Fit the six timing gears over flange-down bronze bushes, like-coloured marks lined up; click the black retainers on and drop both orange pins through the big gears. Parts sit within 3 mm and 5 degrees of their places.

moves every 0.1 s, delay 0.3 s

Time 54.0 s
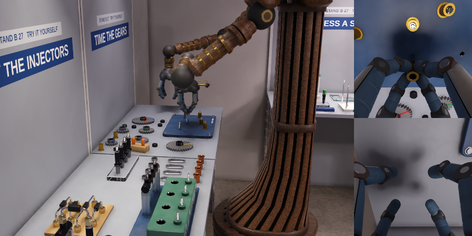C516 R484655907500600500420500440080t500451679i550500679m500550679r450500679e577566952 L512656825500600499560499420015t500516678i517500678m499481678r482500677e505589722

hold
hold
L500503499
L499508499
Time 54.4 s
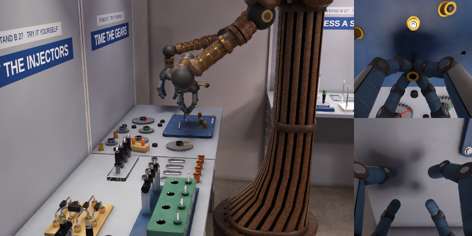C516 R485655907500600500420500440080t500451679i550500679m500550679r450500679e577566952 L512656825500600500559500420015t500516678i517500678m499481678r482500677e505589721

L500514498
L501517498
L501519499
L500519499e503504502
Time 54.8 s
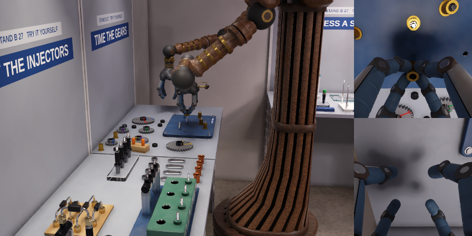C516 R485655907500600500420500440080t500451679i550500679m500550679r450500679e577566952 L511659825500600500559500420015t500516678i517500678m499481678r482500677e505590721

L501517499e502503502
L501514499e503503502
L501509499t499486492i479499487m499520488r518500490
L501504499t499486491
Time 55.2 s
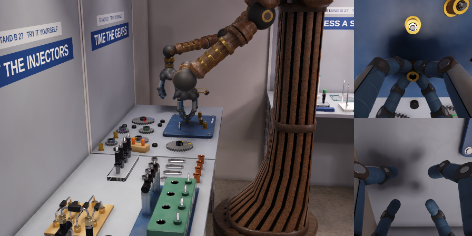C516 R485655907500600500420500440080t500451679i550500679m500550679r450500679e577566952 L511668825500600500559500420015t500516678i517500678m499481678r482500677e507593721

Lt499486491
Lt499486492
Lt499485491i478499486m500522487r519500489
Lt499484491i477499485r520500488
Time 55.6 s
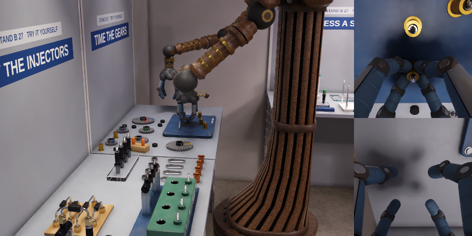C516 R485655907500600500420500440080t500451679i550500679m500550679r450500679e577566952 L512671825500600500559500420015t500516677i517500678m499481678r481500677e508594721

Lt499488493i482499489m500517490r516500491
Lt500496498i494500497m500506497r505500497
L501501499t500501500i501500500m500499500r499500500
L501500499t500501500i501500500m500499500r499500500
L501498499t500502500i502500500m500498500r498500500
L501492499t500502500i502500500m500498500r498500500
L499483499t500507500i507500500m500494500r494500500
L494469496t500513500i513500500m501489500r488500500
L486460492t500517501i517500501m501484501r483500501e487483495
L469470484t500516501i517500501m501485501r484500501e487480486
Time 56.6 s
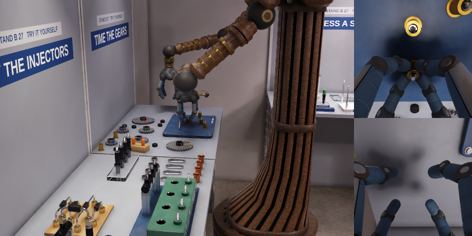C516 R484655907500600500420500440080t500451679i550500679m500550679r450500679e577566952 L512669825500600500559500420022t500519678i519500678m499478678r478500678e508594721

L451487476500500501500r490500501e491481479
R500499499 L442497471e494484477
L441500470t500502500e495485479
L442501471500499501500e496486483
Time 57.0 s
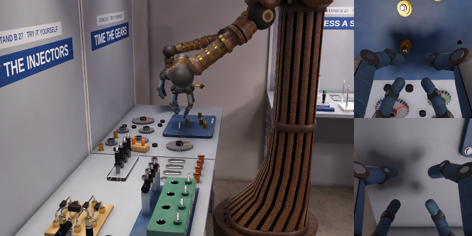C516 R485655907500600500420500440080t500451679i550500679m500550679r450500679e577566952 L501656820499600500559500419056t500537679i537500679m500462679r462500678e504587717

L443501472e496486486
L443500471500500502500e495487489
L443500471e495487492
L443500471e494487496
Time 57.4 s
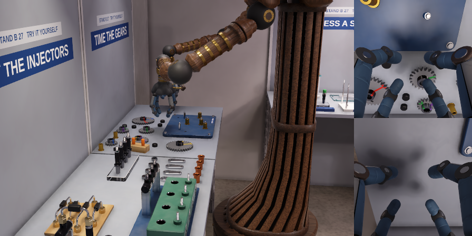C516 R484655907500600500420500440080t500451679i550500679m500550679r450500679e577566952 L475656808499600500560501420062t500541679i541500679m500459679r459500679e502581707

L443501471500500502500e494488499
L442501471e493488503
L443500472501500502500e492488506
L448500474e492490510
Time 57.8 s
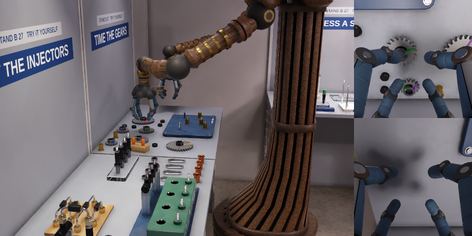C516 R484655907500600500420500440080t500451679i550500679m500550679r450500679e577566952 L449657795498600500560501420062t500541679i541500679m500459679r459500679e499575703

L454500477500500502500e492491513
L467501483e493493513
L480500490500499502500
L492499495
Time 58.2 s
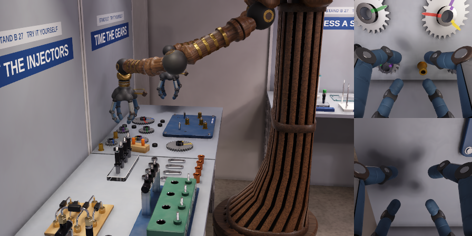C516 R484655907500600500420500440080t500451679i550500679m500550679r450500679e577566952 L425657784497600501559503420062t500541679i541500679m500459679r459500679e496569705

L499499498500500502500
hold
hold
L500510499t500497500i497500500m500503500r503500500
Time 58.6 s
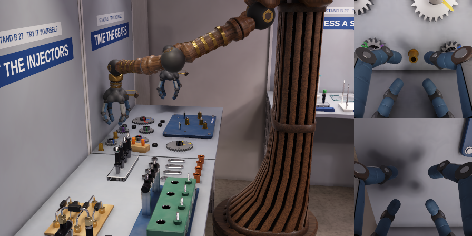C516 R484655907500600500420500440080t500451679i550500679m500550679r450500679e577566952 L416658780496600501560503420062t500541679i541500679m500459679r459500679e494567708

L499521499t500491500i492500500m500509500r508500500
L498530500t500488500i488500500m500513500r512500500
L497533500t500488500i488500500m500513500r512500500
L499528500t500488500i487500500m500513500r512500500
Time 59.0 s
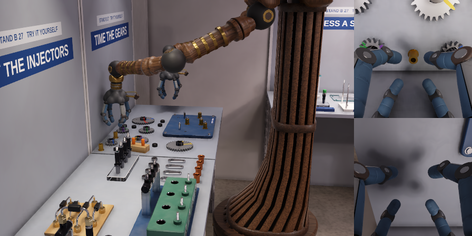C516 R484655907500600500420500440080t500451679i550500679m500550679r450500679e577566952 L416661780495600501560504420060t500539679i540500679m500460679r460500679e495568708

L500518499t500488500i487500500m500513500r513500500e500505513
L500508499t500497499i495500498m500506498r505500498e498500509
Lt500488494i483500491m500518490r518500491
L501499499t500497500i496500500m500503500r504500500
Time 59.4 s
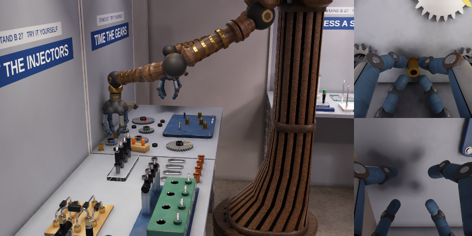C516 R484655907500600500420500440080t500451679i550500679m500550679r450500679e577566952 L415674780495600501560503420030t500524679i526500679m500475680r474500679e496574715

Lt500493498i491500497m500509497r508500497
Lt500486492i481500489m500520489r519500489
Lt500479486i471501479m500531478r530500479
L501498499t500484490i477501485m500525484r523500485
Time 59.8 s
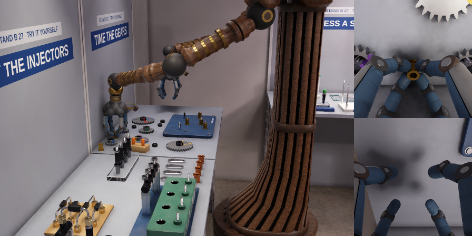C516 R484655907500600500420500440080t500451679i550500679m500550679r450500679e577566952 L415675780495600501560504420018t500519679i519499678m500482678r481500678e496574716

L501492499i479501486m500523485r522500486
L501483499i478500486m500524485r523500486
L502468499t500484490m500524484r523500485
L506458502
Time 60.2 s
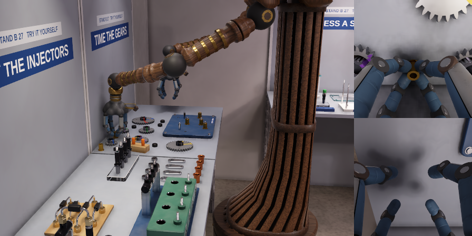C516 R484655907500600500420500440080t500451679i550500679m500550679r450500679e577566952 L415675780495600501560504420015t500518678i517500677m500483678r482500677e496574715

L520462514e495487492
L535474526500500499500t500483490i477500485m500525484r524500485e497493497
L544488533e500503503
L546496535i476500484m500526483r524500484e501508508
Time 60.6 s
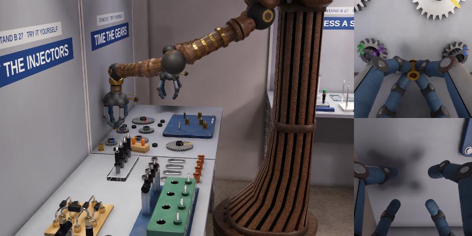C516 R484655907500600500420500440080t500451679i550500679m500550679r450500679e578566952 L416661781494600501560504420015t500518678i517500677m500483678r483500677e495570710

L548500536500500498500e502510511
L548500535e501510514
L548499535e501510516
L548499535e501509518
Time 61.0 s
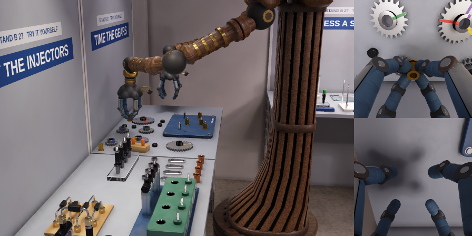C516 R484655907500600500420500440080t500451679i550500679m500550679r450500679e578566952 L435656796495600501560504420015t500518678i517500677m500483678r483500677e495570708

L548500535e501509521
L548500535e501510524
L547499536500500499500e500509526
L547499536e501509528
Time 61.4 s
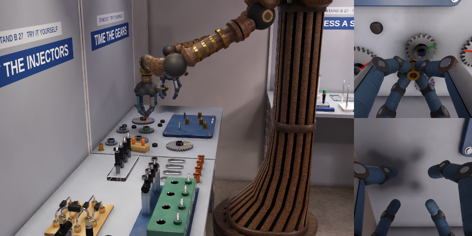C516 R484655907500600500420500440080t500451679i550500679m500550679r450500679e577566952 L456656812496600500560503420015t500518678i517500677m500483678r483500677e496574714

L548499535500501499500e502509530
L548499535e503509531
L547499535500500499500e503508533
L547499535e504507535
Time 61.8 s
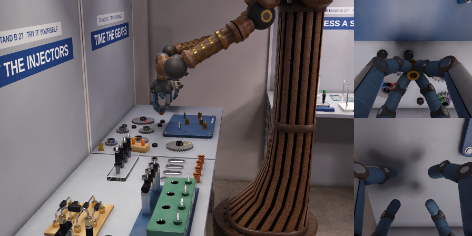C516 R484655907500600500420500440080t500451679i550500679m500550679r450500679e577566952 L477656829496600500560502420015t500518678i517500677m500483678r483500677e497578724

L544499532501500499500e505507533
L539499528e506506530
L528499520500500499500
L517499512
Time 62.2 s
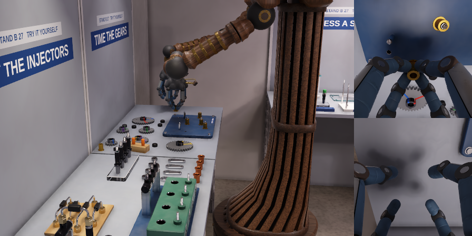C516 R484655907500600500420500440080t500451679i550500679m500550679r450500679e577566952 L497656845497600500560501420015t500518678i517500677m500483678r483500677e498582739

L508499504
hold
hold
L500499499
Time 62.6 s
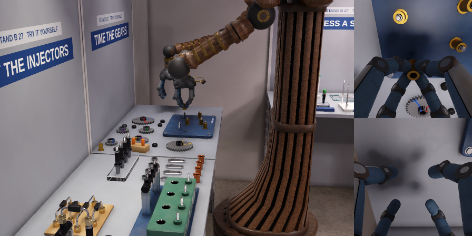C516 R484655907500600500420500440080t500451679i550500679m500550679r450500679e577566952 L508656853498600499560501420015t500518678i517500677m500483678r483500677e500584749

L500500499
L501503499
L501508499
L500513499
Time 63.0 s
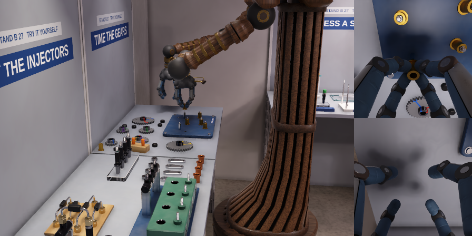C516 R484655907500600500420500440080t500451679i550500679m500550679r450500679e577566952 L508656853498600500560501420015t500518678i517500677m500483678r483500677e500584749

L501516499
L501519499
L501520499e504505502
L502518499
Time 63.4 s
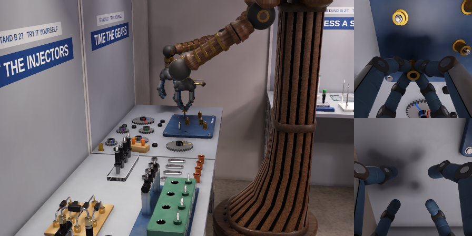C516 R484655907500600500420500440080t500451679i550500679m500550679r450500679e577566952 L508661853498600500560501420015t500518678i517500677m500483678r483500677e501585749

L502514499
L502509499
hold
L502500498
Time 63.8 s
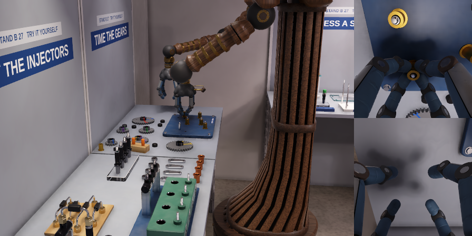C516 R484655907500600500420500440080t500451679i550500679m500550679r450500679e577566952 L508669853498600500560501420015t500518678i517500677m500483677r483500677e503588749

hold
hold
L501501499t500491495i487500493m500514493r513500493
Lt500499500i499500500m500501500r501500500
L502501498t500501500i501500500m500499500r499500500
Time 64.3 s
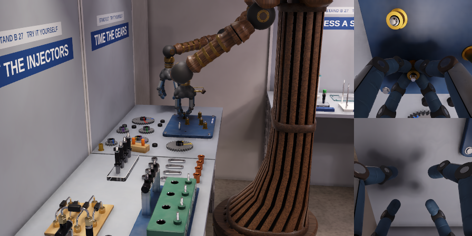C516 R484655907500600500420500440080t500451679i550500679m500550679r450500679e577566952 L508671853498600500560501420015t500518678i517500677m500483678r483500677e504589749

L502499498t500502500i501500500m500498500r499500500
L501493498t500502499i502500499m500499499r498500499
L500483498t500503499i503500499m500498499r498500499
L497469495t500509500i510500500m500490499r490500500e490487496
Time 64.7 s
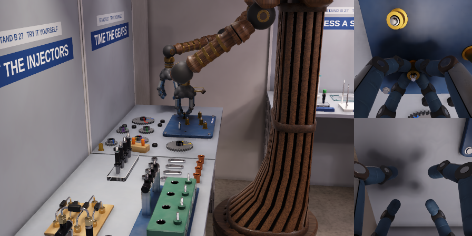C516 R484655907500600500420500440080t500451679i550500679m500550679r450500679e577566952 L508671853498600500560501420018t500519679i518500678m500482679r481500678e504589749

L492460488501500501500t500514501i516500501m500483500r485500501e487483489
L478469473501500502500t500517501i519500502m500481501r481500502e488486474
L467486459500500503500r487500502e492491461
L460496452500500503500t500507500r492500501e495493455
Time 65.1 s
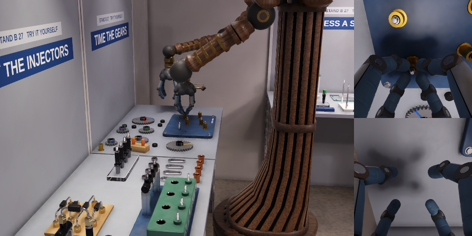C516 R484655907500600500420500440080t500451679i550500679m500550679r450500679e577566952 L507664852498600500560501420025t500523678i522500677m500478677r478500677e502587748

L460499451500500503500e498493455
L460500451500500503500e500492456
L460500452500500503500e501491458
L460501452500500503500e503492460
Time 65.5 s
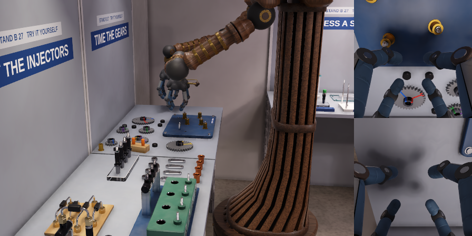C516 R484655907500600500420500440080t500451679i550500679m500550679r450500679e577566952 L494656837494600501560505420060t500540679i540499679m500460678r461500679e498582731

L461501452500500504500e504491462
L460500451500500504500e505490463
L460500452500500503500e507491466
L461501452500500503500e508491468
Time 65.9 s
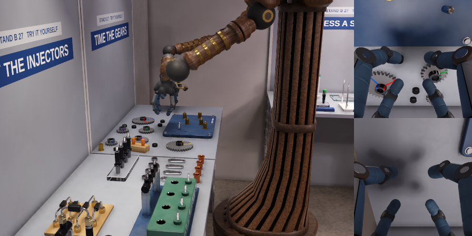C516 R484655907500600500420500440080t500451679i550500679m500550679r450500679e577566952 L476656816490599502559508420061t500540678i541499679m500460679r459500679e499579711

L461501452500499504500e508490470
L461500452501499504500e508490472
L460500452501500504500
L460500452500500504500
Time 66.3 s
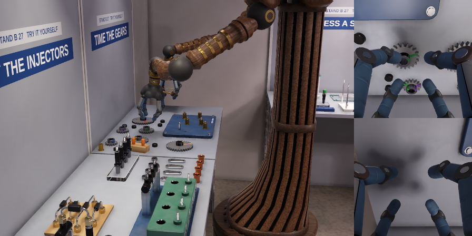C516 R484655907500600500420500440080t500451679i550500679m500550679r450500679e577566952 L458657795485599503558511420061t500540678i541499679m500460679r459500679e503574695

L461500452500500503500
L461500452500500503500e506492484
L461501452501500504500e505491485
L460500452501500504500e504492488
